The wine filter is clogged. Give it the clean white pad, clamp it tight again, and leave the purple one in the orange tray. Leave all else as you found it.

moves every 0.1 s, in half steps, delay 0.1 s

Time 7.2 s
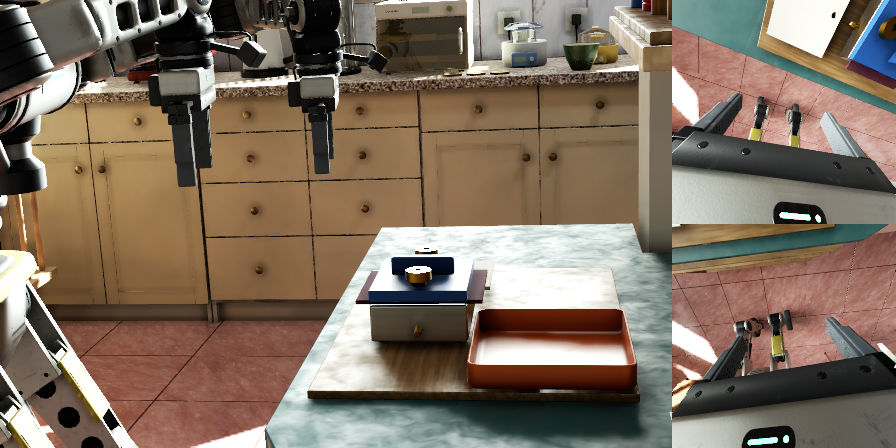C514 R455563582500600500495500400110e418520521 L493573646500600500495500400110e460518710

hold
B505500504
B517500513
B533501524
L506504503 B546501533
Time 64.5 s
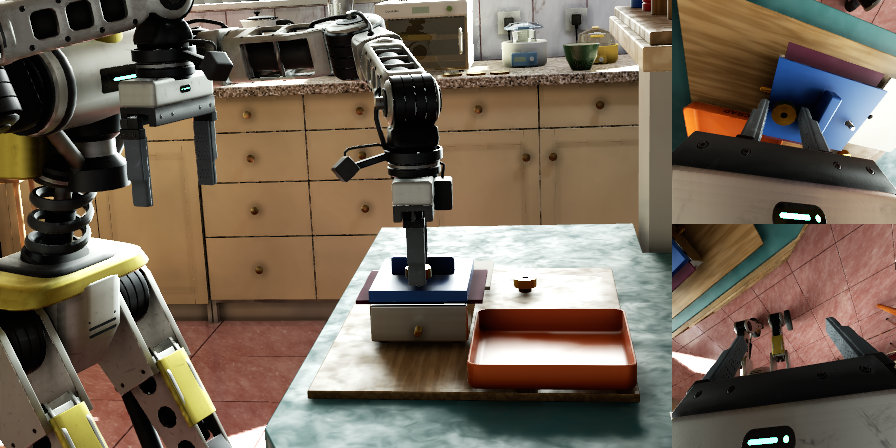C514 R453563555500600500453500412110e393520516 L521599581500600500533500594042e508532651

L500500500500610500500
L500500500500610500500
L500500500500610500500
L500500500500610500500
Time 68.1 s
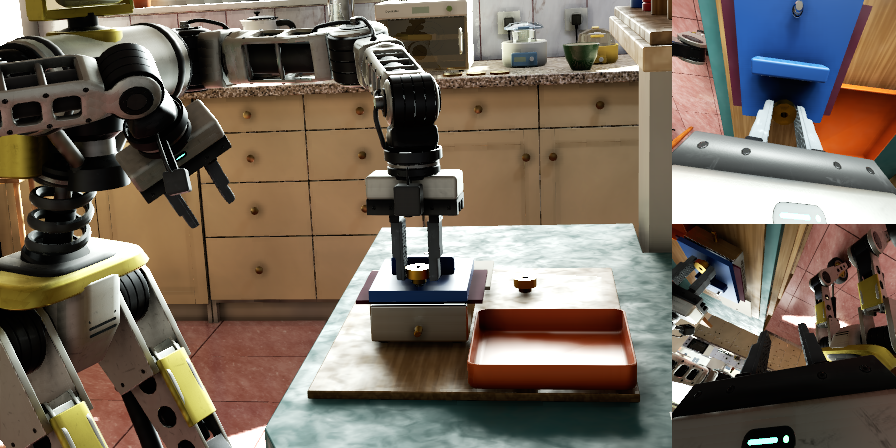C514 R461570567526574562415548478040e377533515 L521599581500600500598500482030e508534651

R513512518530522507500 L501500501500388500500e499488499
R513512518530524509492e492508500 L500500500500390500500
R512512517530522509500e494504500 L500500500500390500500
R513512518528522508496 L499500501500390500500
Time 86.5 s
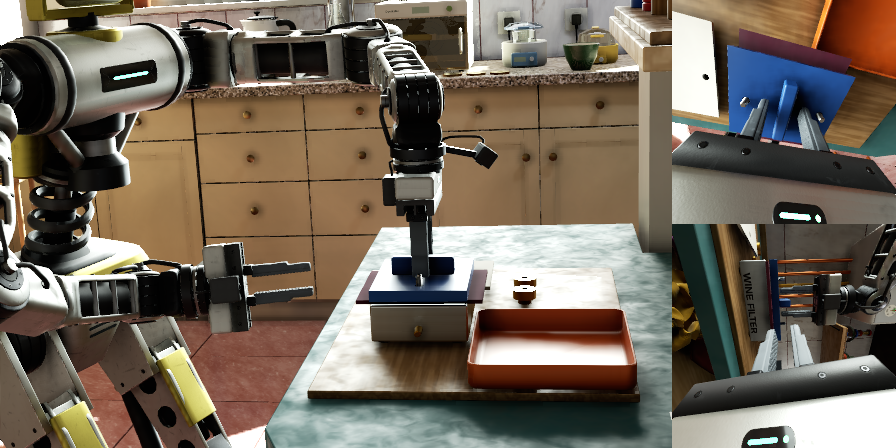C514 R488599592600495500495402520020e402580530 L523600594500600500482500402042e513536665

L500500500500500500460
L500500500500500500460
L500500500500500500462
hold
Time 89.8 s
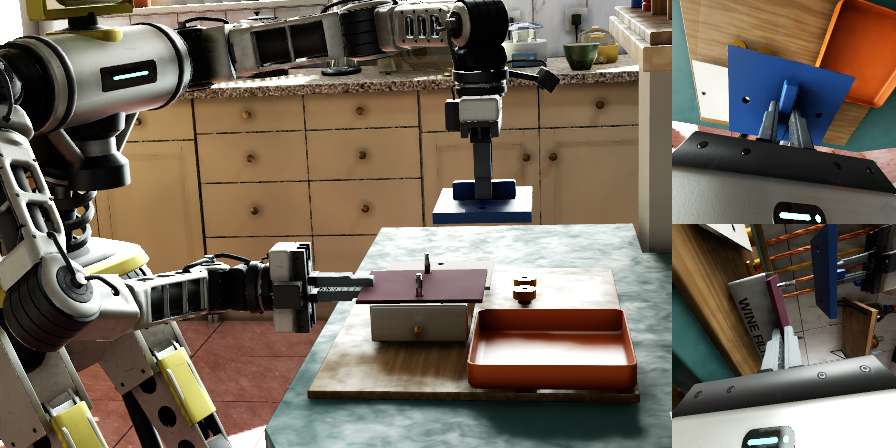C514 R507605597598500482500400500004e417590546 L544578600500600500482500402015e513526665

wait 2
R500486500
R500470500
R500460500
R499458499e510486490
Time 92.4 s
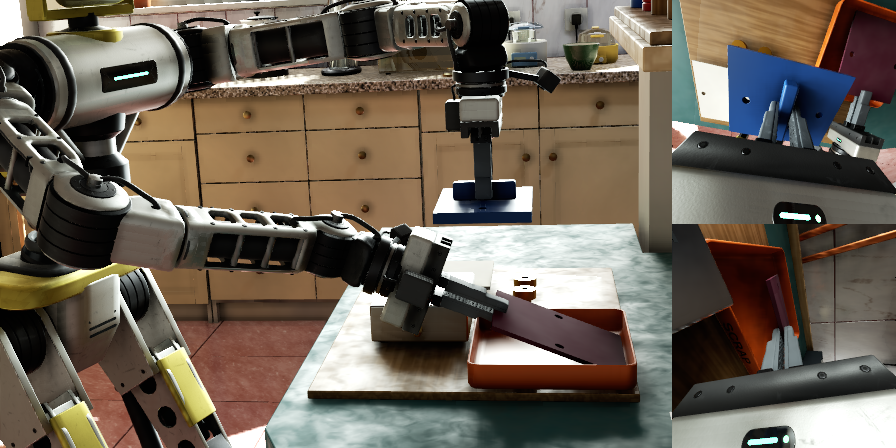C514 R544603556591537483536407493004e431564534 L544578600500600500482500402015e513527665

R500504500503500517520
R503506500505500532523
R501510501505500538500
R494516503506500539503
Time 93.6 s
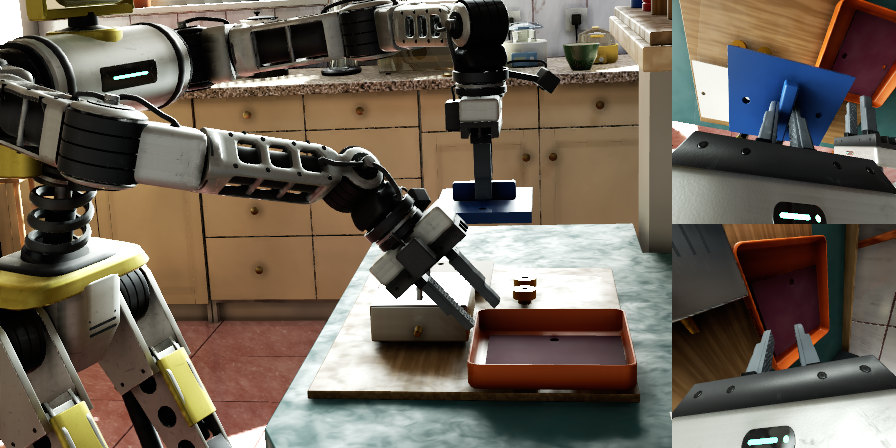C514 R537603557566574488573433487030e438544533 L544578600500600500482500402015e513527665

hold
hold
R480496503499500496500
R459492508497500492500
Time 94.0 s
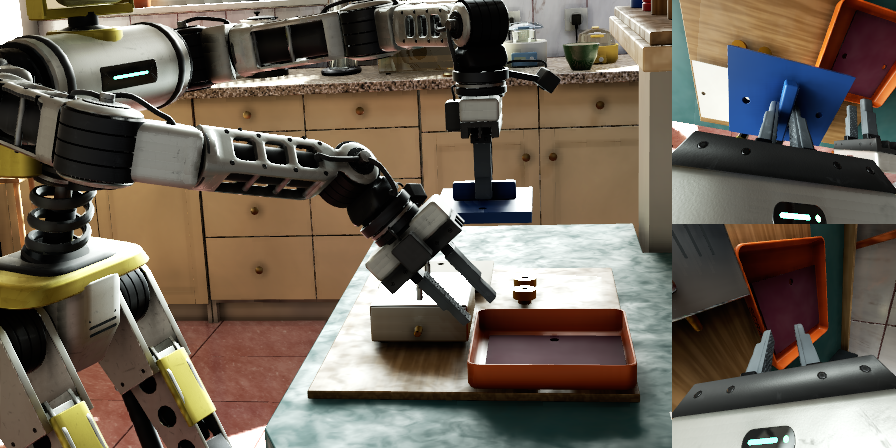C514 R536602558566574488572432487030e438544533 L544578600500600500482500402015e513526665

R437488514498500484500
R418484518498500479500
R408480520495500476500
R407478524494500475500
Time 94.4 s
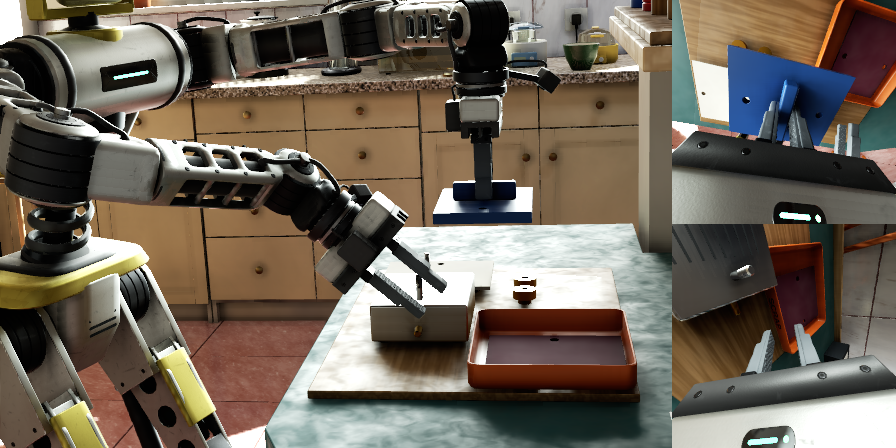C514 R521599561575564486563423488030e427546525 L544578600500600500482500402015e513526665

R409482531495500473500
R413486544497500472500e453536488
R428492564495500473500e486544506
R448500580495500476496e517556525
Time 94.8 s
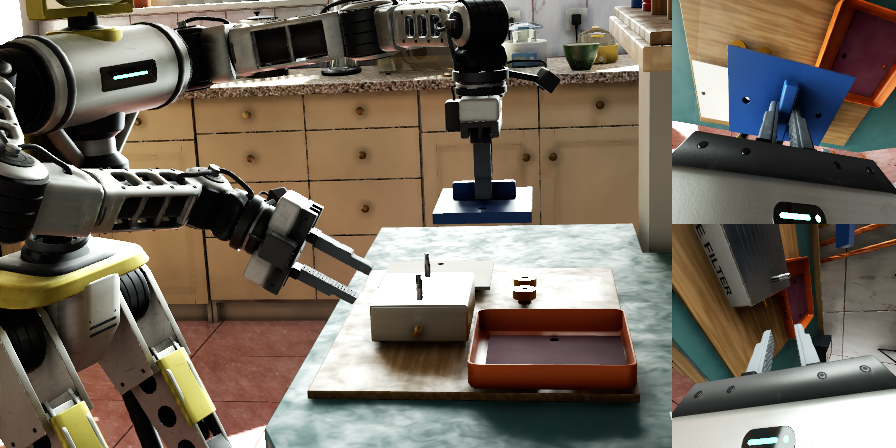C514 R502595570587547484546412492030e414553520 L544578600500600500482500402015e513526665

R472510592497500480500e546564544
R492516601497500486500
R507518602498500490500
R513520602498500490496
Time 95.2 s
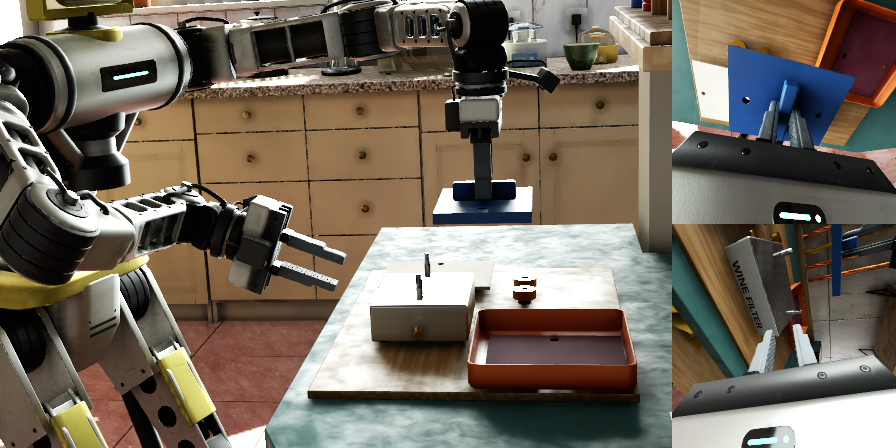C514 R498598593592534483534406494026e426570534 L544578600500600500482500402015e513527665

R514522600498500490500e557550588
R516524599498500490500e551542591
R516522599498498490500e541538593
R514522600498498490495e531536597
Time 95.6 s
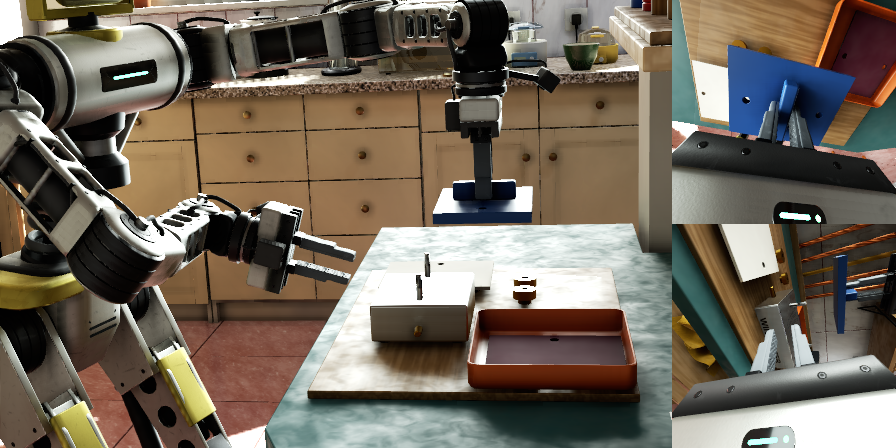C514 R501602612595527482527404495022e436578549 L544578600500600500482500402015e513527665

R516522599498500490500e526530600
R516522596498500490500
R514522586498500493500
R513524571499498496500
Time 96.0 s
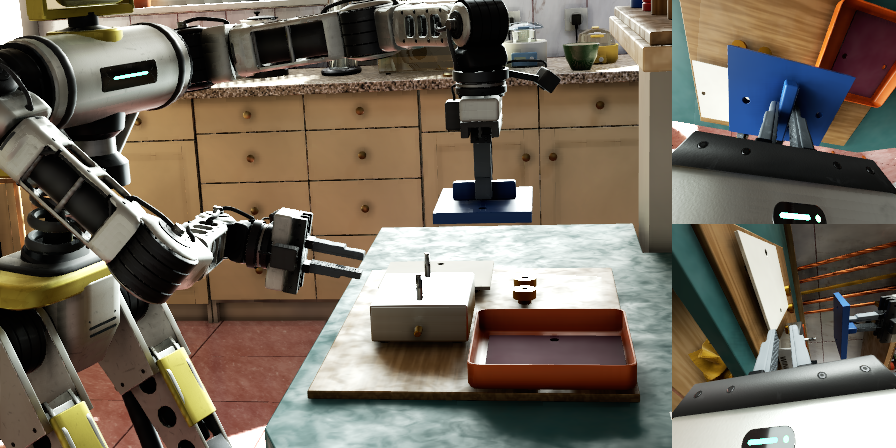C514 R505607633596520482520402496017e442585570 L544578600500600500482500402015e513527665

R509526551500498497500
R508526535
R505516518
hold
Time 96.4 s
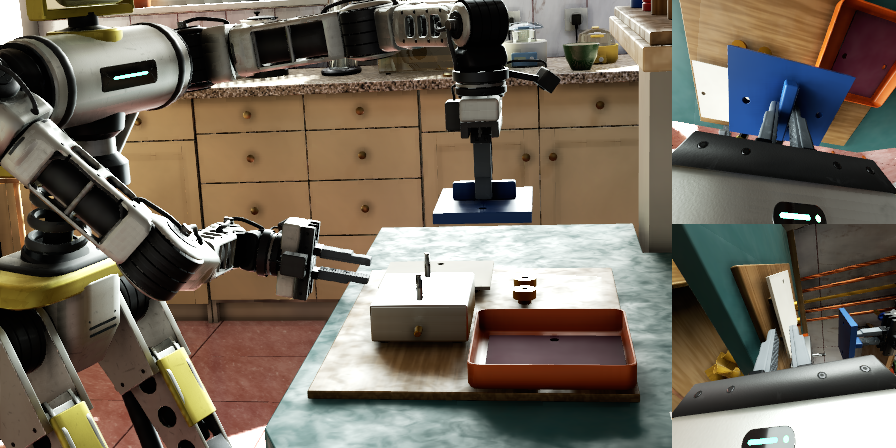C514 R507613644597518482518402497017e442588584 L544578600500600500482500402015e513527665

hold
R500500500
R503500500
R513502498
R524504495
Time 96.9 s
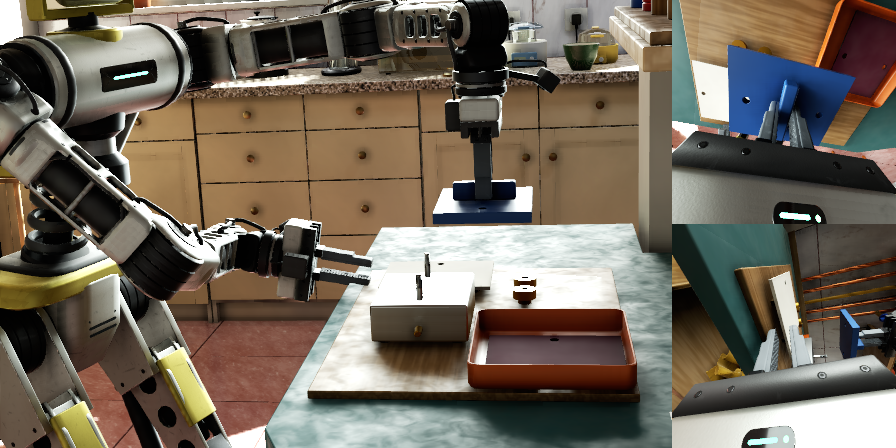C514 R508613644597518482518402497017e442588584 L544578600500600500482500402015e513527665

R525504497
R523502497
R521502495e510490501
R521502495499500499495
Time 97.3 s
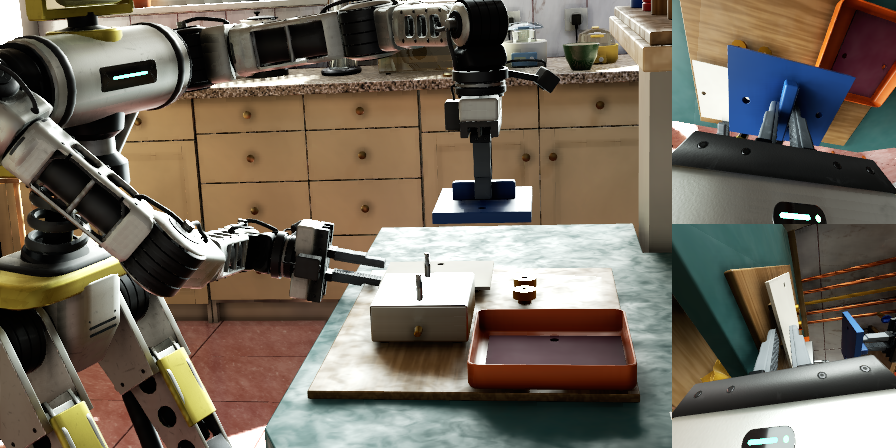C514 R513613643597518482518402497016e442587585 L544578600500600500482500402015e513527665

R511500497497500489500
R500494500497500477500
R496496501497500483500
hold
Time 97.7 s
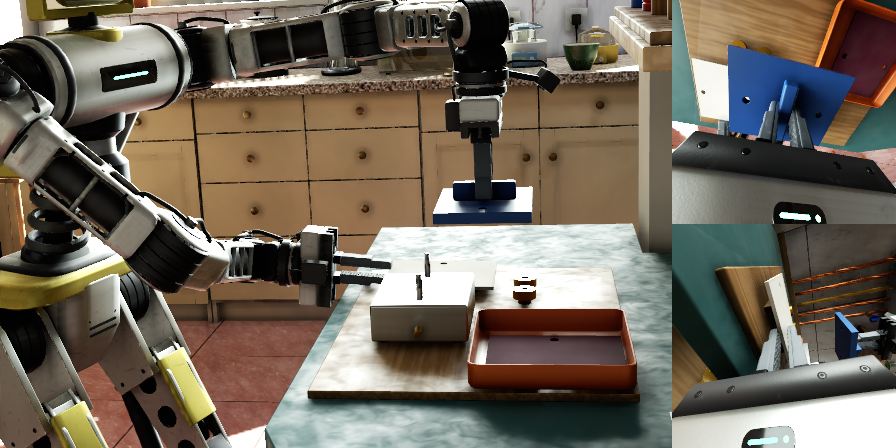C514 R515613643598508482508400499011e443586586 L544578600500600500482500402015e513527665

hold
R500500500500500500488
hold
hold
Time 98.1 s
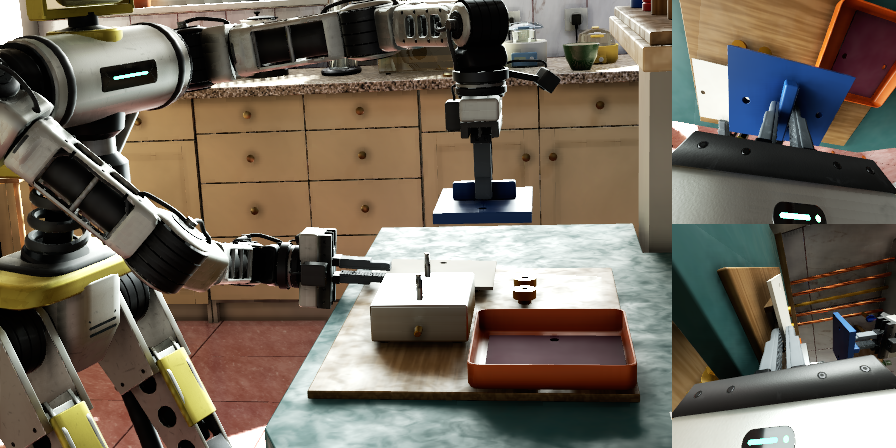C514 R515613643598507482507400499004e443587586 L544578600500600500482500402015e513527665

hold
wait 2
R500482500
R500458500500500497500
R500432497500500494500
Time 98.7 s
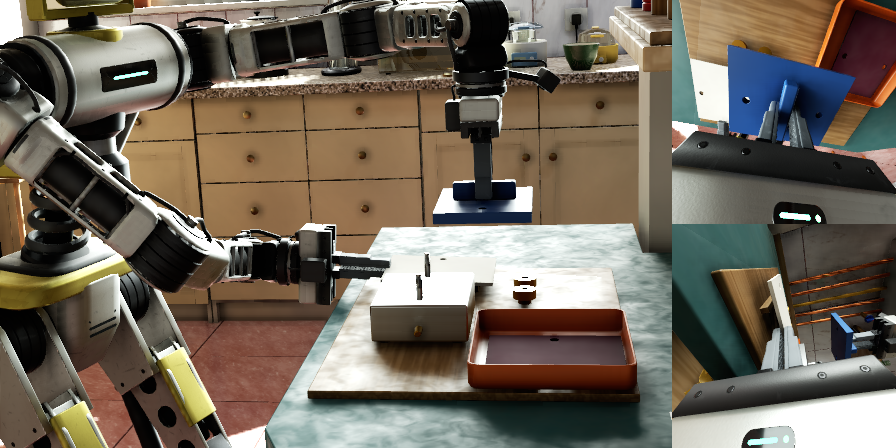C514 R515610643598507482507400499004e443586586 L544578600500600500482500402015e513527665

R498416493500500492500e522472477
R494424463498500490500
R487446429497500492500
R484472407
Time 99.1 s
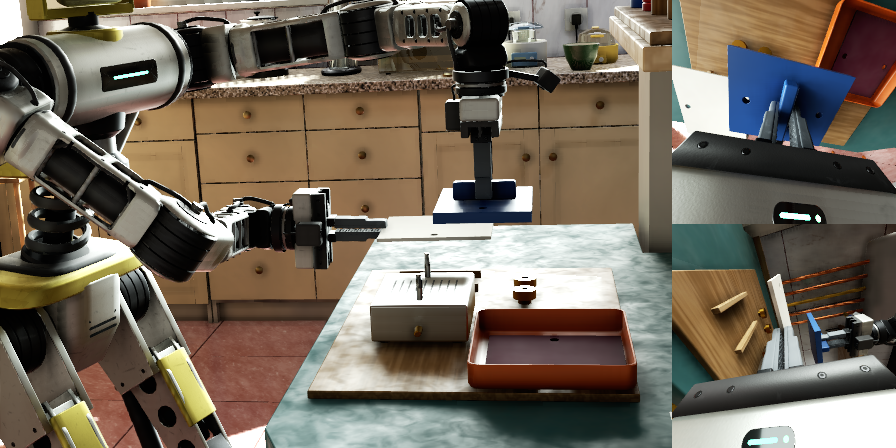C514 R513595637598501482502400500004e447581579 L544578600500600500482500402015e513526665

R483494400e480484403
R483504397e473480404
R483506397e467478407
R484508407e465478419
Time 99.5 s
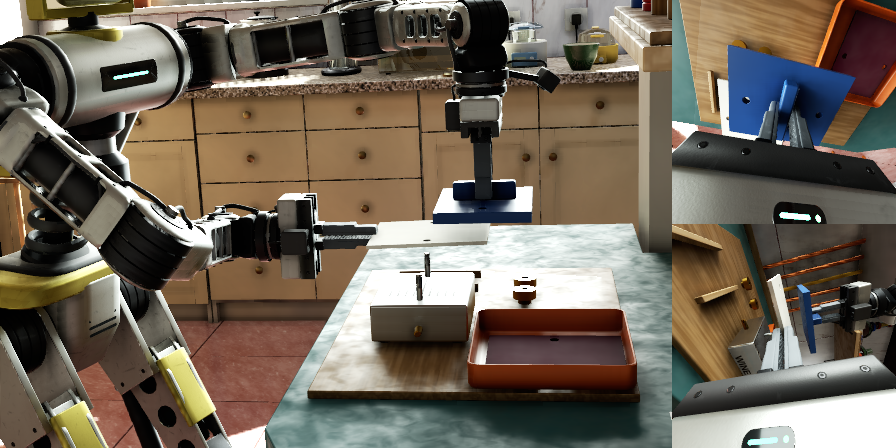C514 R509593615598500482500400501004e443577558 L544578600500600500482500402015e513526665

R487506421e465480433
R489504437e469482448
R492502453
R497502475
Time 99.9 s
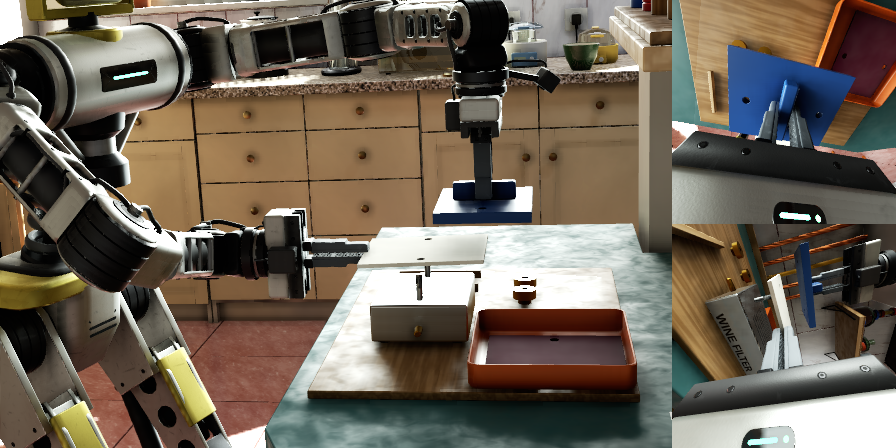C514 R506594599598500482500400501004e435573543 L544578600500600500482500402015e513527665

R498500493
hold
hold
R499508501
R497514503
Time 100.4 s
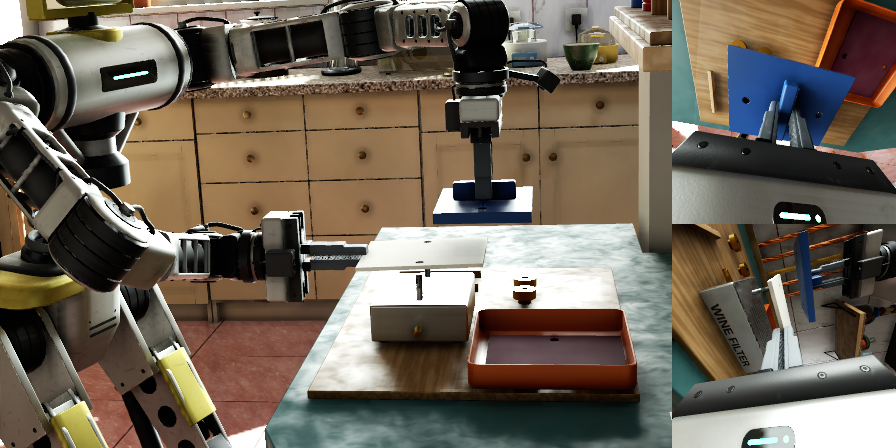C514 R506594597598500482500400501004e433572541 L544578600500600500482500402015e513527665

R497518503
R499520501
R500524500
R500526500
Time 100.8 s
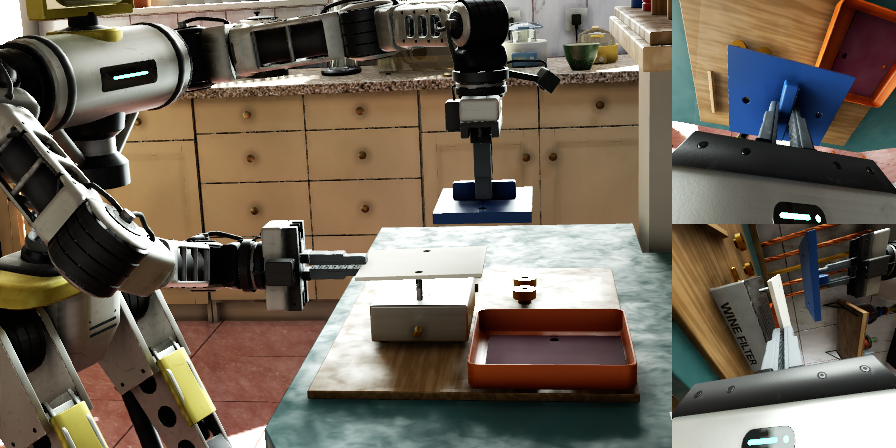C514 R506599597598500482500400501004e432575542 L544578600500600500482500402015e513527665

R499530499
R497530500e500508508
R500518500
R500506500
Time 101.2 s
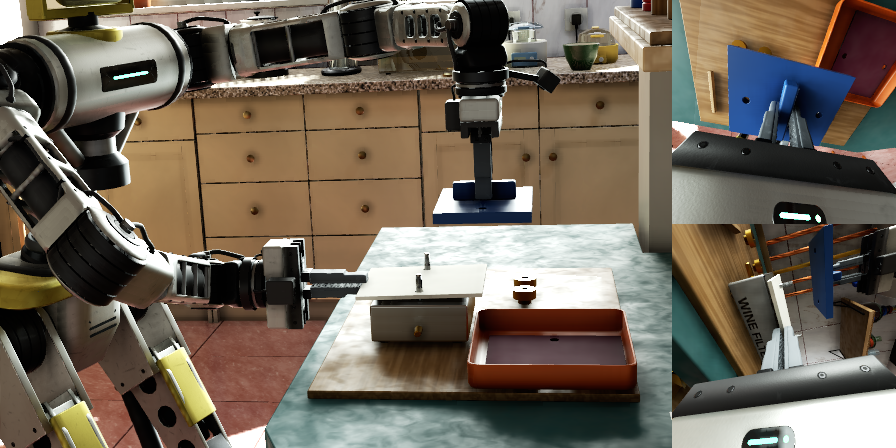C514 R505604597598500482500400501004e432576543 L544578600500600500482500402015e513526665

R500502500
hold
R500502500499500501514 L497498500
L481500493
R496502501 L460504487
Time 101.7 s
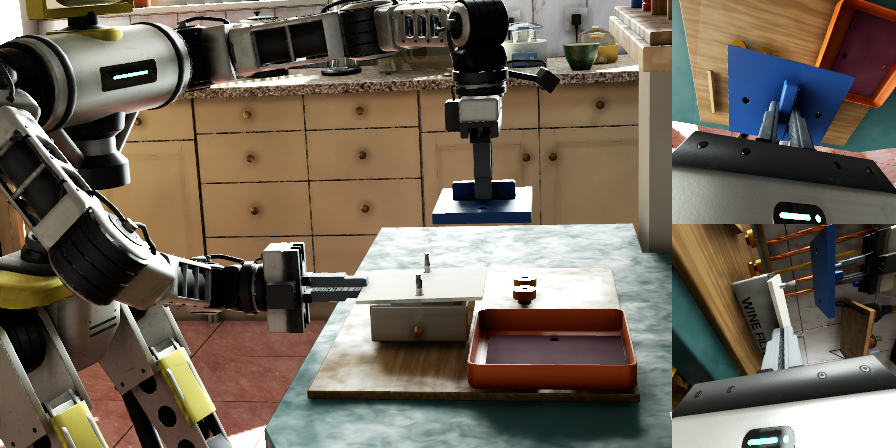C514 R505605597598500482500400500005e432576544 L544578600500600500482500402015e513526665

R475500503 L436508480
R452498501500500500508 L423514476
R435492481 L426528476
R424484457500500500510e457486453 L439544480
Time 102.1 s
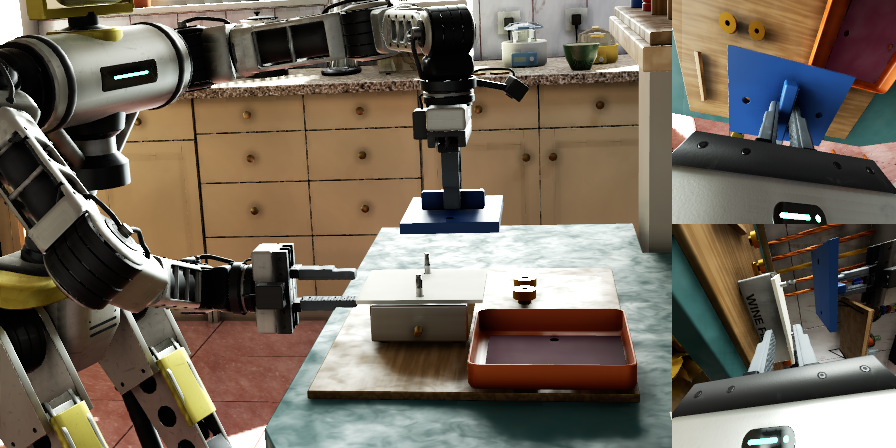C514 R500605598598500482500400501026e430578543 L532580596500600500482500402015e513527666

R428480439e449472440 L466548489
R438478432500502500504e437470439 L489538497
R454482444e440476453 L499520501
R470488462e458480468
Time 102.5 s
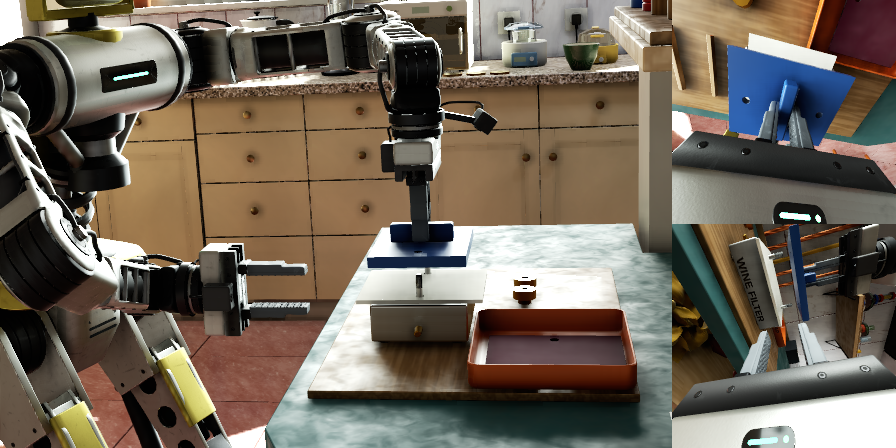C514 R484601586598501482501400501040e418573531 L523590594500600500482500402015e513531665

R486494480
hold
hold
R500500500 L500504500
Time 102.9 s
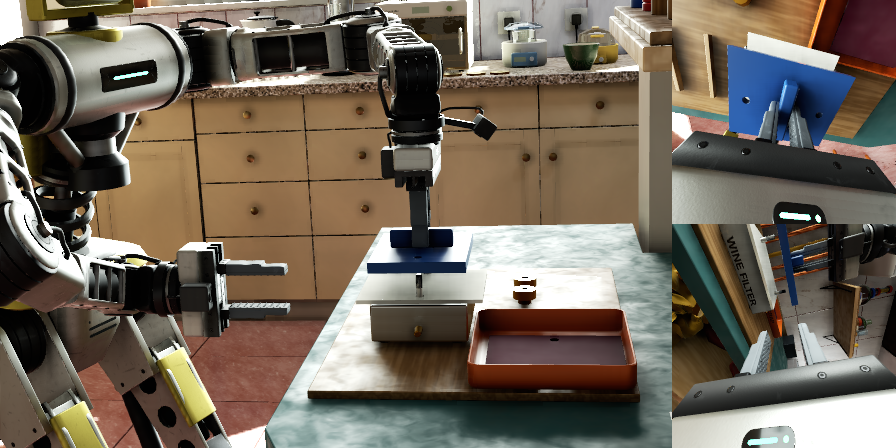C514 R480599581598500482501400501040e412570527 L523591594500600500482500402015e513532665

L500510500
L500514500
L500516500
L500520500
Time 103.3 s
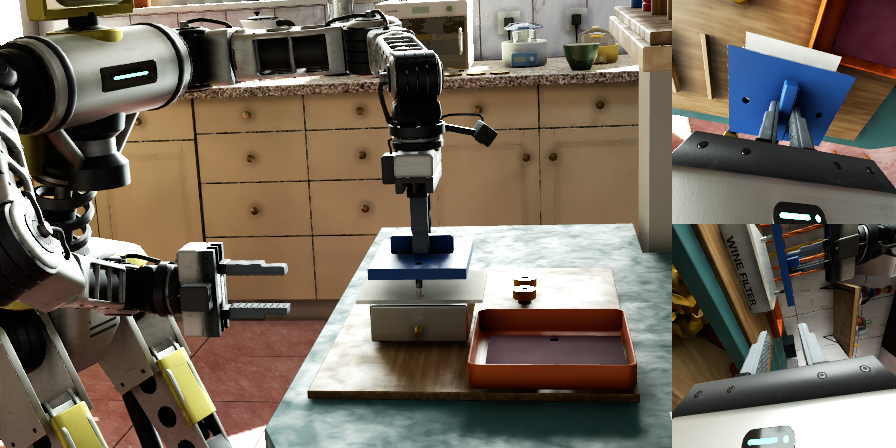C514 R480599581598500481500400501040e412570527 L523594594500600500482500402015e513533665

L500524500
L500524500
L500522500
L500512500
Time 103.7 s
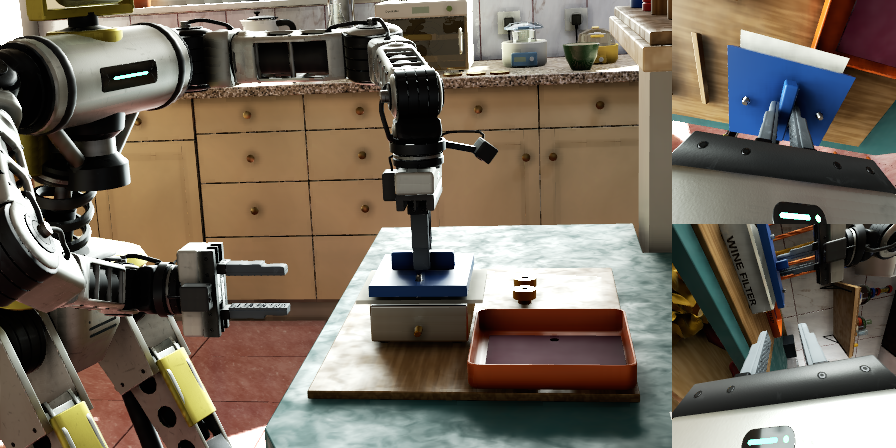C514 R480599581598500481501400501040e412570527 L523599594500600500482500402015e513535665

hold
L500500500
hold
L500502500500500500526
hold
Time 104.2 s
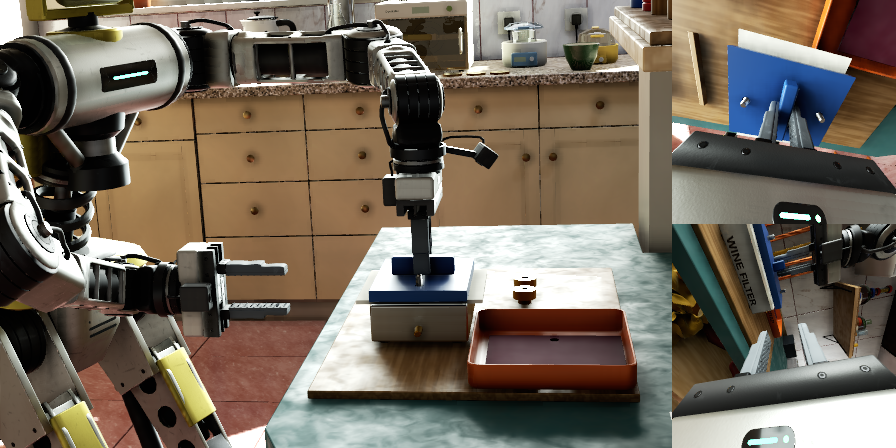C514 R480599581598500481500400501040e412570527 L523600594500600500482500402033e513536665

hold
hold
L500496500
L500480500
L501462501500496500500
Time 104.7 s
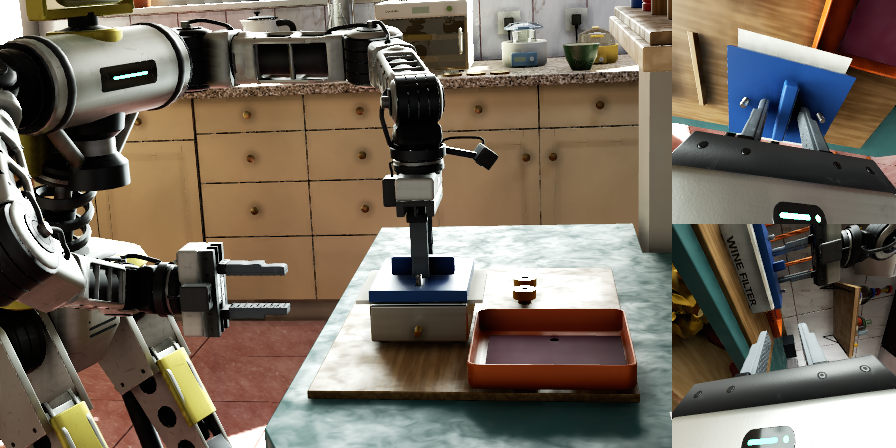C514 R480599581598500481500400501040e412570527 L523600594500600500482500402041e513536665

L513450507500478500500
L527450515500458500500
L551464527500434500500
L571484538500416500500
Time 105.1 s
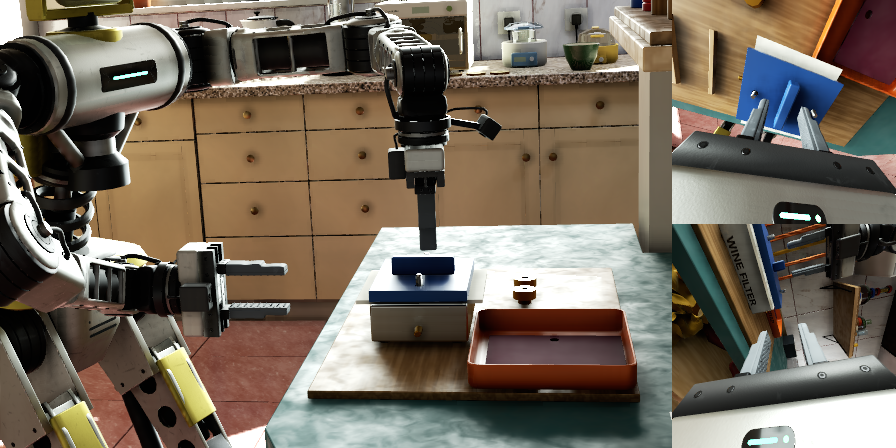C514 R480599581598500481500400501040e412570527 L526590595500600500498500400041e514532666

L589496547500410500500
L596500551500412500500
L591508549500412500500
L580520544500410500500
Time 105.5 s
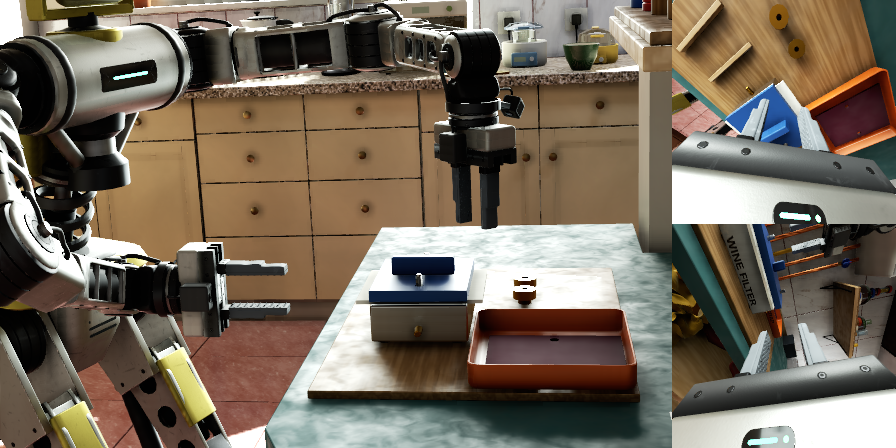C514 R480599581598500481500400501040e412570527 L545588605500600500560500420041e515531670

L557548530501416499500
L534570516501426499500
L516568507500450497500
L504550501499474499500
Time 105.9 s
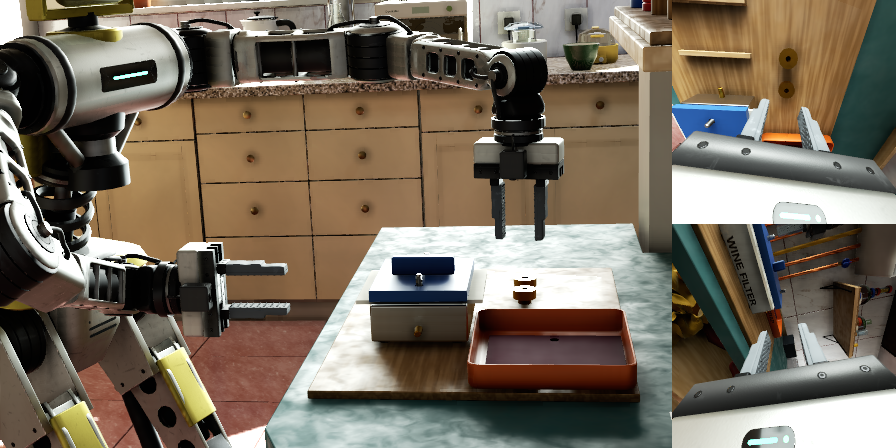C514 R480599581598500481501400501040e412570527 L558597611499600500596501471041e514536668

L500526500500490500500
hold
L499500499
hold
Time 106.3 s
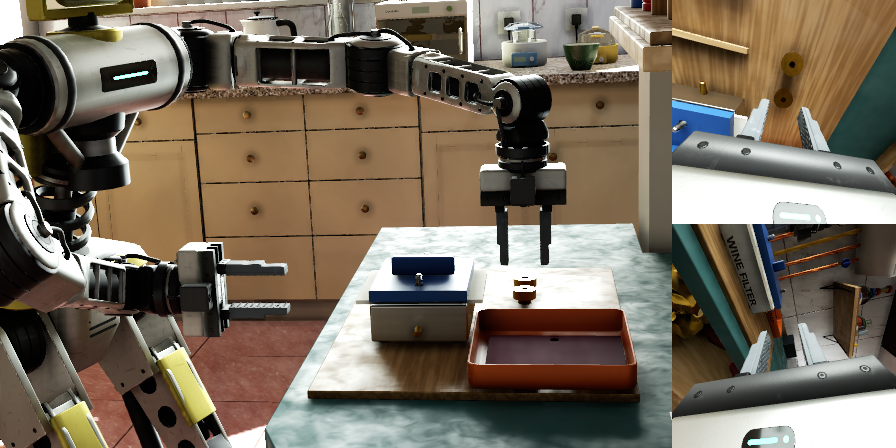C514 R480599581598500481501400501040e412570527 L558604612500600500599500483041e514540668

L500502500
L500516500
L499532499
L500540497
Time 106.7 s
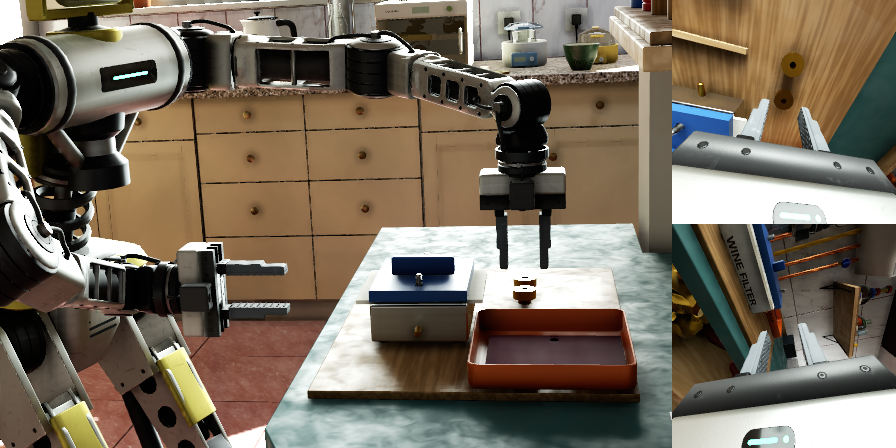C514 R480599581598500481500400501040e412570527 L558607612500600500598500482041e514541667

L501542499
L500538500
L500530500
L500518500
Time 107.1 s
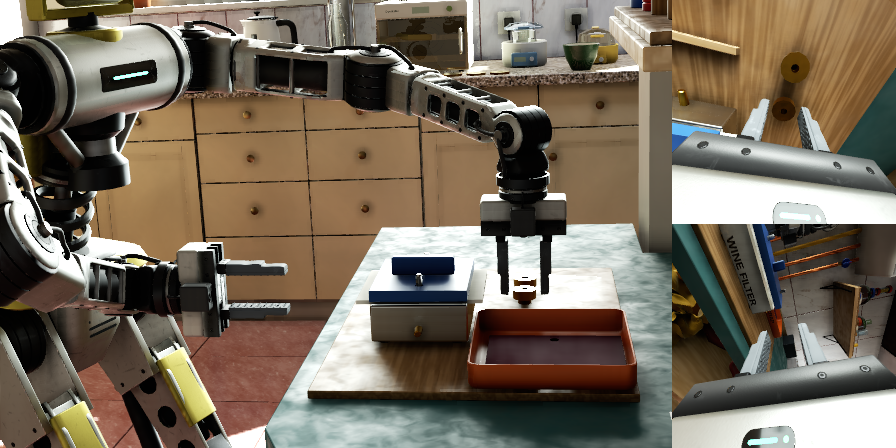C514 R480599581598500481501400501040e412570527 L558615611500600500598500482041e513545665

hold
hold
L500500500500500500460
L500500500500500500460
L500500500500500500460
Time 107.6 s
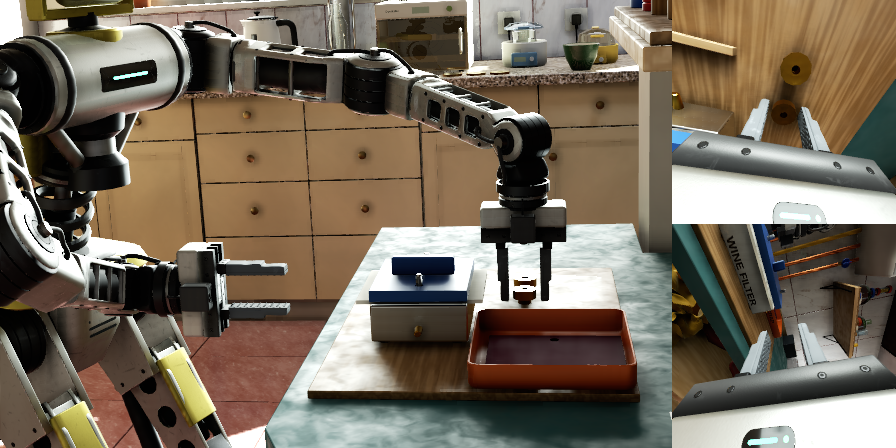C514 R480599581598500481500400501040e412570527 L558617611500600500598500482041e513546665

L500500500500500500490
L500500500500500500490
L500500500500500500490
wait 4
L500480500
L500458500500494500500
L500438500499464499500
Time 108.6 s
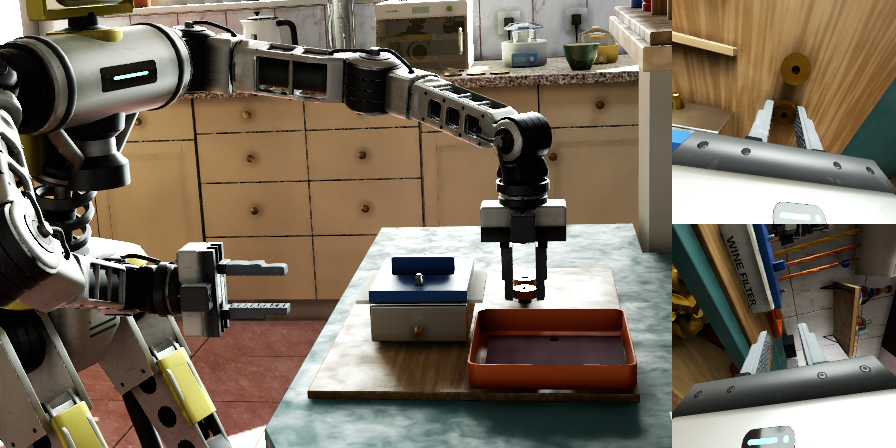C514 R480599581598500481501400501040e412570527 L558615611500600500598500482030e513546665

L497428500500430500500e506458517
L499422499500412500500e506452506
L496424496500406500500
L487432490500404500500
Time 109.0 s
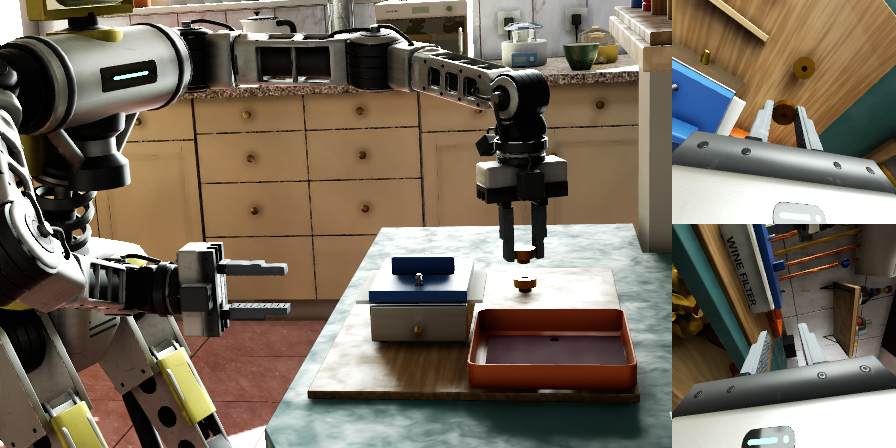C514 R480599581598500481500400501040e412570527 L558600611500600500596500526030e514537668

L478442482500404500500
L470456474500404500500
L461470468500404500500
L453484460500404500500
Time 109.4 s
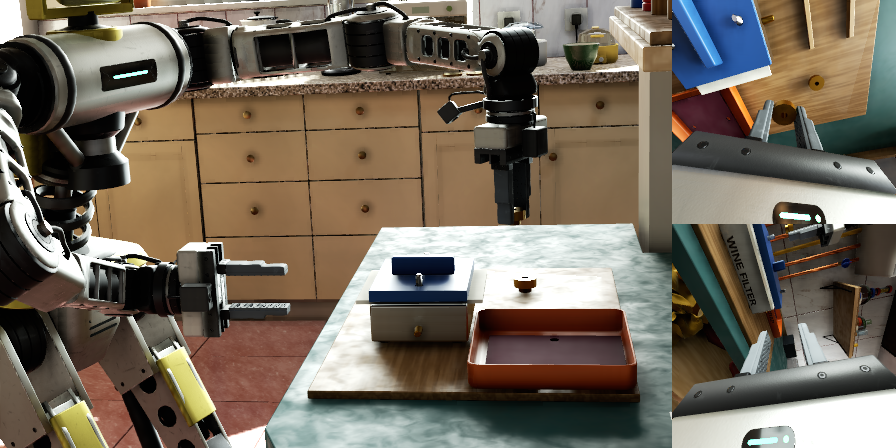C514 R480599581598500481500400501040e412570527 L554588608501600500555500584030e514530668

L445492453499404501500
L440498450499404501500
L437500447500402500500
L438500446500402500500
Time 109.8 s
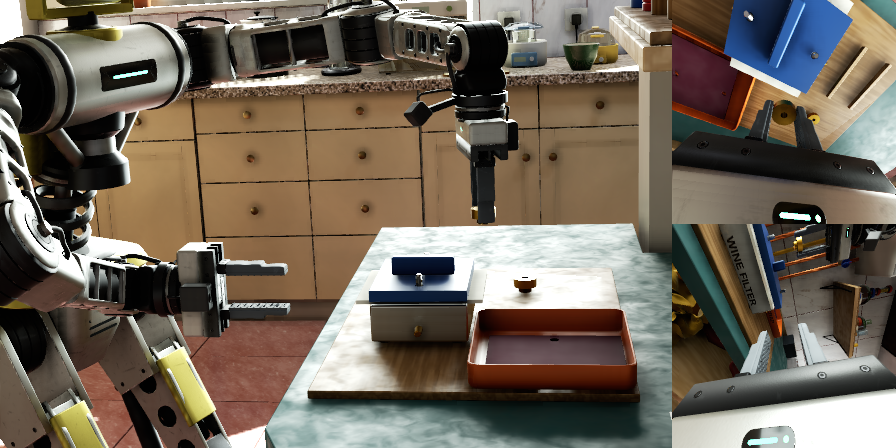C514 R480599581598500481501400501040e412570527 L542585598500600500486500599030e513528664

L438500446500404500500
L438500449500406500500e482484464
L443500453499412501500e484488465
L455498463499430501500
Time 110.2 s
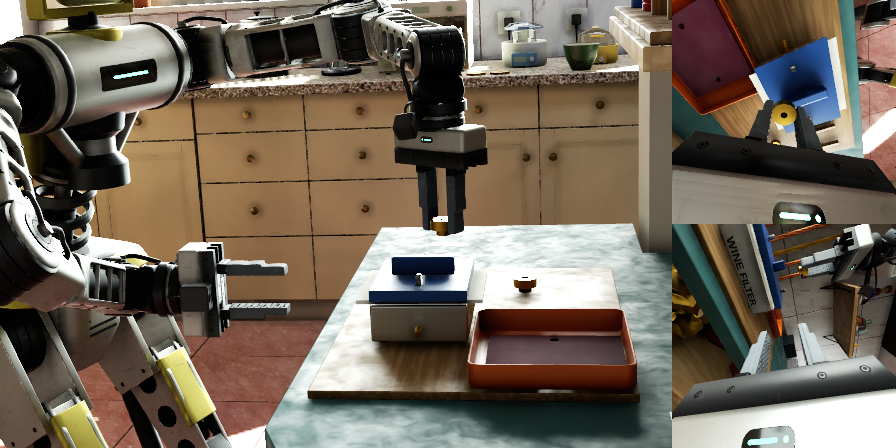C514 R480600581598500481501400501040e412570527 L528586587500600500424500565030e510526656

L471500475500452500500
L487500487500476500500
hold
hold
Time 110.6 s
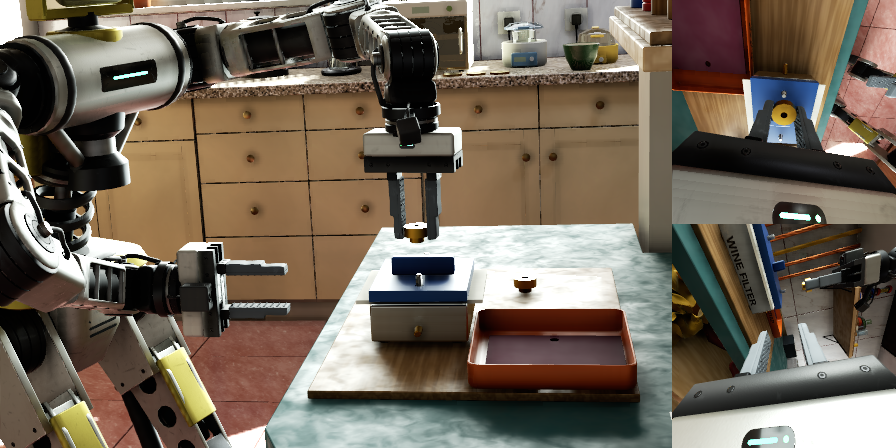C514 R480599581598500481500400501040e412570527 L521586581500600500405500532030e507525652

L501500501500500500500
L500502500
L500516500
L500534500
L500542500
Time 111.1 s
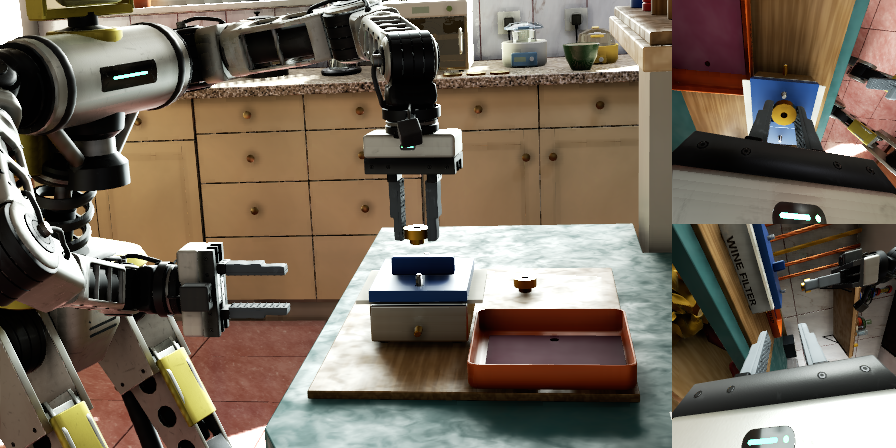C514 R480599581598500481500400501040e412570527 L521587581500600500405500532030e507526652

L500540500
L500530500
L500522500
L500518500
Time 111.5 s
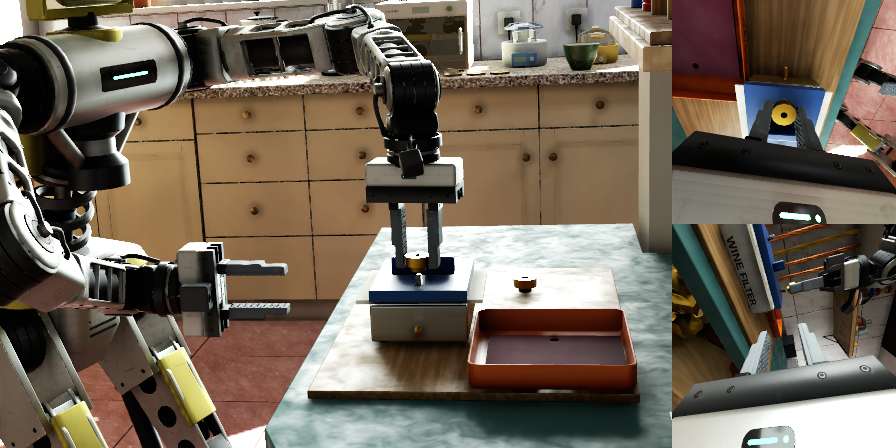C514 R480599581598500481501400501040e412570527 L521595581500600500405500532030e508530651

L499516501
L500510500
hold
hold
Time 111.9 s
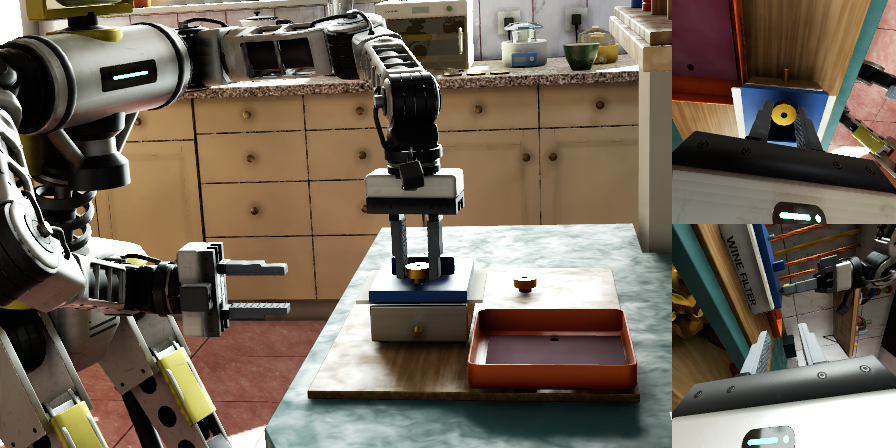C514 R480599581598500481500400501040e412570527 L521598581500600500405500532030e508532651

hold
L500504500500546500500
L500504500500592500500
L500504500500608500500
